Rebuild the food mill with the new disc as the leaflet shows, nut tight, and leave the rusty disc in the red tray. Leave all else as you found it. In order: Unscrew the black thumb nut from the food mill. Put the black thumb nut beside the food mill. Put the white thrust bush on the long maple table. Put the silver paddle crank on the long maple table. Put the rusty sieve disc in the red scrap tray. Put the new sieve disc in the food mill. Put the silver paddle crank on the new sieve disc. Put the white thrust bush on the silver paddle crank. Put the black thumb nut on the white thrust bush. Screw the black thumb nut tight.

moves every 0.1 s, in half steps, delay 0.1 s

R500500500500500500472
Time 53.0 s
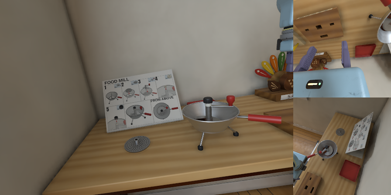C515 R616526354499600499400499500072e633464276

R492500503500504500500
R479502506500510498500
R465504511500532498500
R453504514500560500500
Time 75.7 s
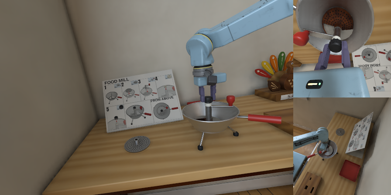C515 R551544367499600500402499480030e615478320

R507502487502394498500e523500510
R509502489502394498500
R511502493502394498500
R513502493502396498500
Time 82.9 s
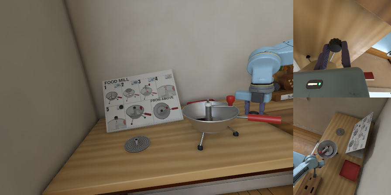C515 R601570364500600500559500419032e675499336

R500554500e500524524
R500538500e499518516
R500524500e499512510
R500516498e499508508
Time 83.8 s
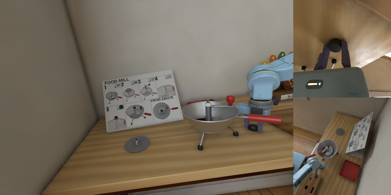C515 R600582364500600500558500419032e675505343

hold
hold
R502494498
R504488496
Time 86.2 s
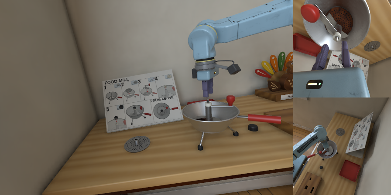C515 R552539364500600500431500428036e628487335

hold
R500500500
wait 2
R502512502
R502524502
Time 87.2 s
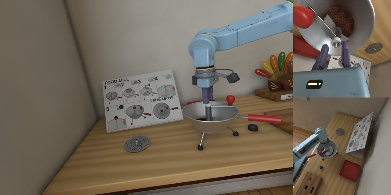C515 R552546365500600500430500428036e628489337

R504506504
hold
R500500500
R500500500500500500478
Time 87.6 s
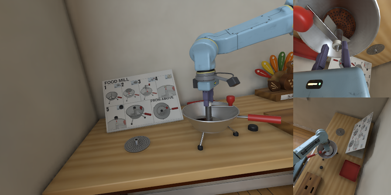C515 R552548365500600500430500428036e629489338

hold
hold
hold
hold
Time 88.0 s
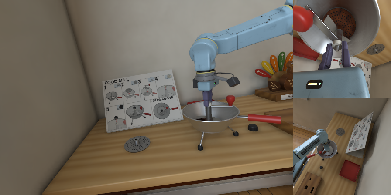C515 R552549365500600500430500428023e629489338

hold
hold
hold
R500486498
R500472500
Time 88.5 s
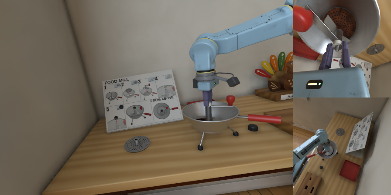C515 R552549365500600500430500428023e629489338

R500460500
R496458498500502500500e495492490
R481460488500510500500
R459470481498520500500
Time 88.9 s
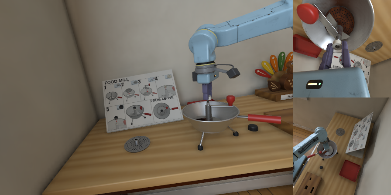C515 R552541365500600500430500429023e628487336

R436484469498536500500
R421498460500550500500
R413514455500558500500e428514498
R415532457500558500500e432522503
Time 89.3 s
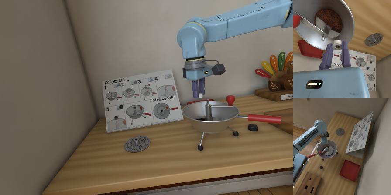C515 R540537359500600500414500449023e617487333

R423552462500560502500e435526505
R431566462500560502500e441528507
R444576472500558502500e451530510
R454586476500560500500e457532515
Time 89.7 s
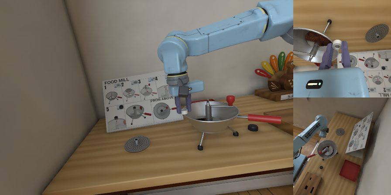C515 R523547350500600500400500492023e602492334

R467594483500560500500
R477594488500558502500
R487586493500550502500
R492578495500542500500
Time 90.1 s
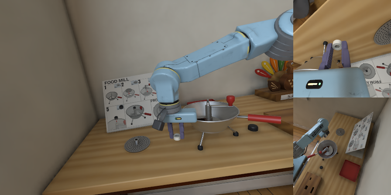C515 R515567346500600500407500536023e594499337

R498558498500526500500e491524515
R500540498500512502500
R500524502
R500518500
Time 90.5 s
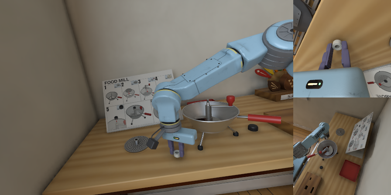C515 R514580345500600500417500555023e591504340

R500510500
hold
hold
R500506500500500500513
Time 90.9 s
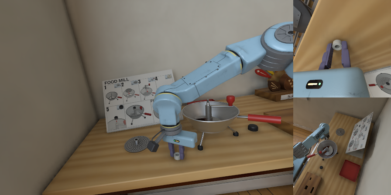C515 R514582345500600500417500556023e591505341

hold
hold
hold
R498494502
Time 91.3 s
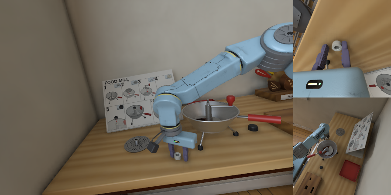C515 R514583345500600500417500556036e591505341

R496486504
R496472504500502500500
R500456504500508500500
R506436504500520500500
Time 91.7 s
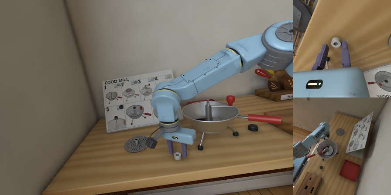C515 R513578346500600500418500557036e591504340

R515418509500540500500e522462476
R527408516500554500500e530456474
R540410523500560500500e538454473
R554412532500564500500
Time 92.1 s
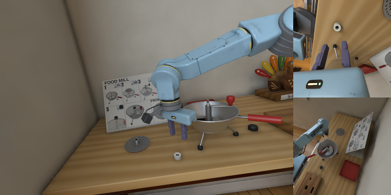C515 R517560348500600500440500580036e595496335

R563424537500562500500
R571434542500560500500
R577444544500560500500
R582454549500562500500
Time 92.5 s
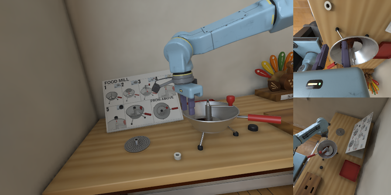C515 R532544357500600500483500599036e606486328

R586466549500560500500e553476484
R583478547500556500500
R573492542500548500500
R554506530500534500500
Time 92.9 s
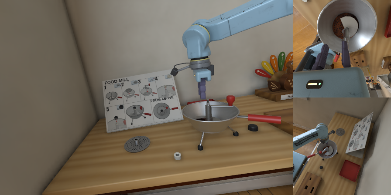C515 R550537367500600500528500596036e617480324

R534516521500518500500
R515516509500508500500
R504508502
hold
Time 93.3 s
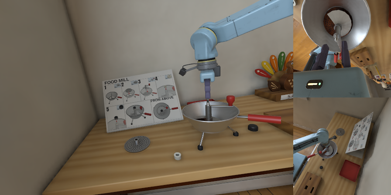C515 R556540371500600500540500591036e621479323

hold
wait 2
R500512500
R498526500
R498542500
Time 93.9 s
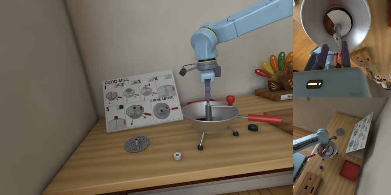C515 R556541371500600500540500592036e621479323

R498552500
R500550500e502512520
R500538498
R498526496
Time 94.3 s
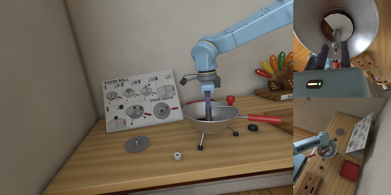C515 R556551371500600500540500592036e621481326

R496516494
R498508496
R500502498
hold
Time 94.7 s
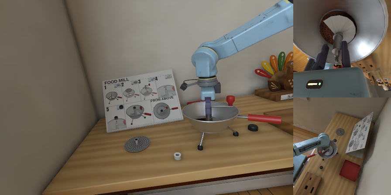C515 R556555370500600500540500592036e621482327

R500498500500500500476
hold
hold
hold
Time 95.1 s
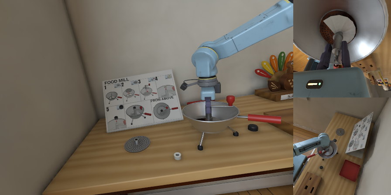C515 R556555370500600500540500592022e621482327

hold
hold
hold
hold
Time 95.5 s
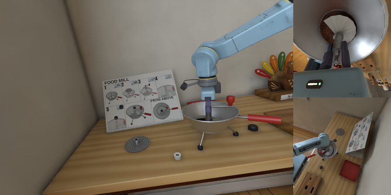C515 R556555370500600500540500592021e621482327

R500486500
R500470500
R500450500
R500434500
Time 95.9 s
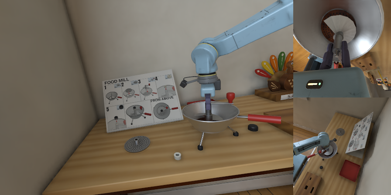C515 R556551370500600500540500592021e621481326

R500428500
R500428500
R500428500e497496492
R502430502e498498496
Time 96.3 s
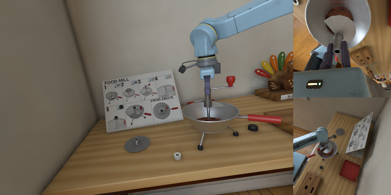C515 R555535370500600500540500592021e621478322

R513442509500498498500
R527462516500496498500
R548486532498494500500
R567508543498492500500
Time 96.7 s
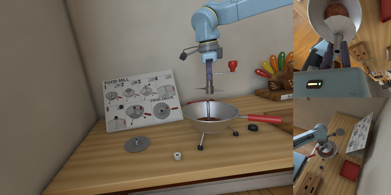C515 R560524373500600500538500593021e621478321

R578528550500490500500
R580542550500488498500
R580552550500488498500
R578560550500488500500e544512526
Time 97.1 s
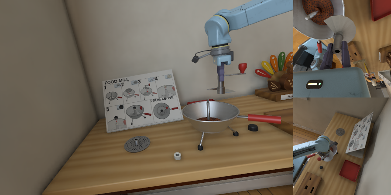C515 R576532384500600500530500595021e629478322

R571564544500488500500e544516530
R563570541500488500500
R550576532500490500500
R538580523500492500500
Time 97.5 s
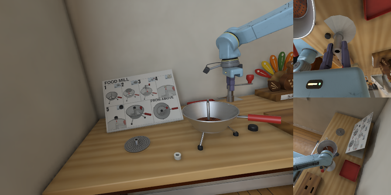C515 R591547394500600500521500598021e638481328

R519578512
R506578504
R498560500e506520523
R498542498
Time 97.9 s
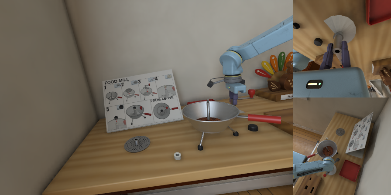C515 R595564396500600500519500598021e641486334

R500526498
R500518500
hold
hold
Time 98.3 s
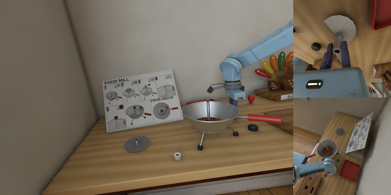C515 R595569396500600500519500598021e642488337

R500504500500500500515
hold
hold
hold
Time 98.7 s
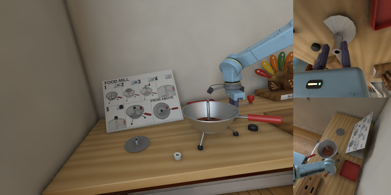C515 R595570396500600500519500598037e641488337

hold
R502492504
R502482506
R502466504
R496450500500498502500
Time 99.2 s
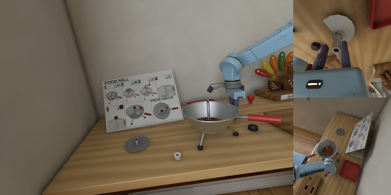C515 R595568397500600500519500598036e641488337

R481438488501496508500
R464434479503492516500e508478473
R442434467504490522500e510478471
R429442458504488526500
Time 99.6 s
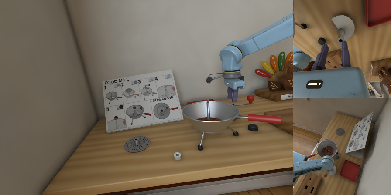C515 R590555394494600501515500599036e642484331

R416448451502486526500
R416454449502486528500
R414462449502488528500
R414468447500488528500e501496492
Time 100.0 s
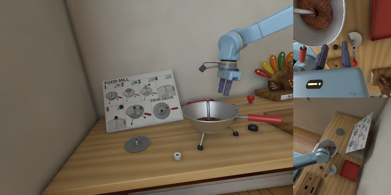C515 R574544384474597502506500600036e642480325

R421476454500488524500e502502500
R437484461500490520500e500502502
R454494470499494514500
R473504484
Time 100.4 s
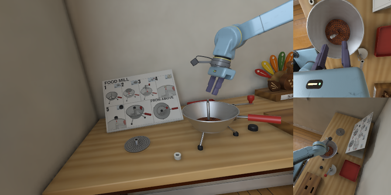C515 R557538373457590499497500600036e641479324

R487504493
hold
hold
hold
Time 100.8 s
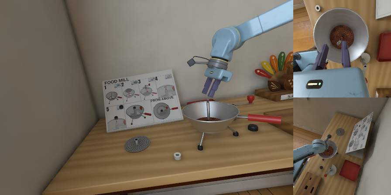C515 R553539371455589498497500600036e640479324

hold
R500510500
R500524500
R500542500
R500554498
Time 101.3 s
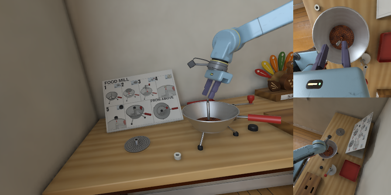C515 R553541371455589498497500600036e640480325

R500560498
R502564500e506518527
R502564500
R500560500500500502500
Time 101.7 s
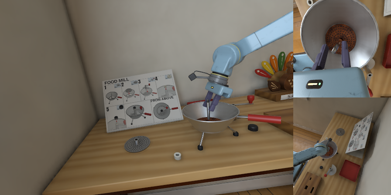C515 R553554371455589498497500600036e641483330

R498546498
R500536500
R500522496
R501516492
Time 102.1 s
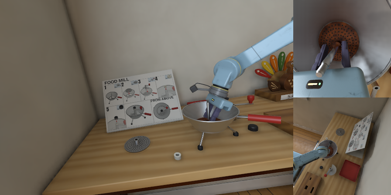C515 R553565371454589498497500600036e640486334

hold
hold
R500500498500498500476
hold
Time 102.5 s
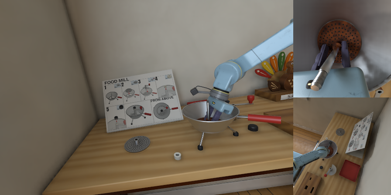C515 R553567370454589498497500600036e640486334

hold
hold
hold
hold
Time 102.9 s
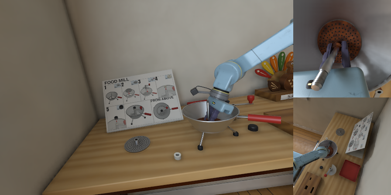C515 R553567370454589498496500600022e640486334

hold
hold
R500486500
R500470500
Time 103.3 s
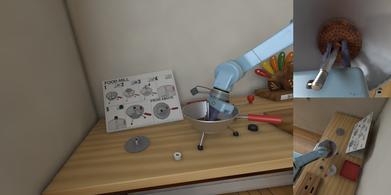C515 R553567370454589498496500600021e640486334

R500448500
R500434500e508482475
R500428500e508482475
R500428500e504482474
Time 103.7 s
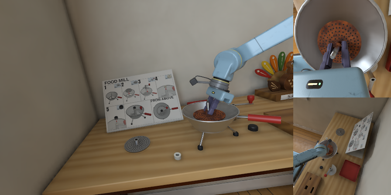C515 R553555370454589498496500600021e641483330

R500426500e500482474
R502430502500502500500e500486476
R505444510500504500500
R510456527500506500500
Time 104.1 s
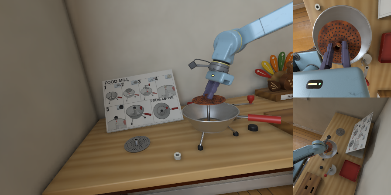C515 R553540370454589498497500600021e641479325

R520476554500516500500
R528496576500526500500
R535512591500534500500e500516528
R536522597500538500500e499520534
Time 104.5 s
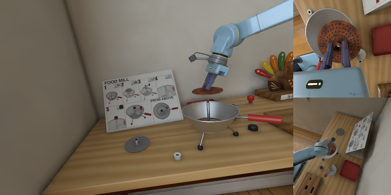C515 R558536383455589505511500599021e641480325

R538530599502540500500e495524534
R538536599502540500500
R538540597500540500500
R537544595500540500500
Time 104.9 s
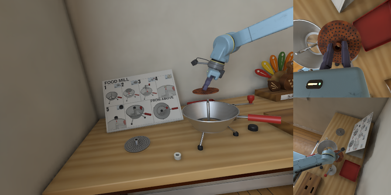C515 R566543405458589518540501592021e640485333

R537548595502540500500
R537550591502538500500
R537556589502540500500e484542545
R534560583502538500500e482544545
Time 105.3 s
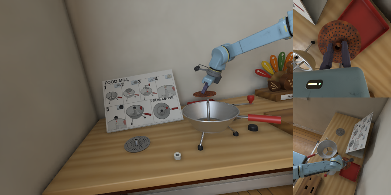C515 R574553425465589529565500576021e636492342

R529560568500534500500e481542539
R520556552500526500500e484538531
R511546533502516500500
R505532514502508500500
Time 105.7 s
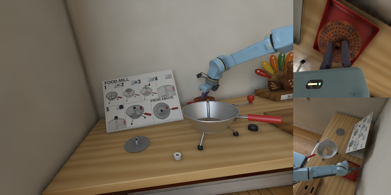C515 R580566439473589536581500559021e632502351

R502514502
R500506500
hold
hold
R500508500
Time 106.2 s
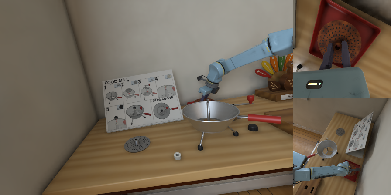C515 R580569440474589537582500557021e631504352

R498518500
R498532502
R500536500e490508505
R500532500e486504503
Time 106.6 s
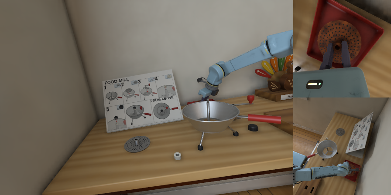C515 R580573441474589537582500557021e631505353

R500522498e490502501
R500518498e492502501
R500512500e492502501
R500506500
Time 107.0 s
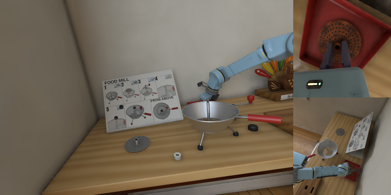C515 R580579441474589537582500557021e628506354

hold
hold
R500506500500500500514
hold
hold
